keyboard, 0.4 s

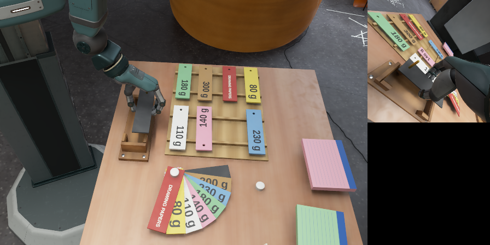R -101 675 625, -4 99 -13, 100 3 -6, 39, tips 14 20 124, 21 73 125, 5 74 125. Base. Camera 1583, 1 76 65, 100 -1 0

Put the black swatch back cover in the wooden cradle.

> a15 f18 w2 e1 l1 x15
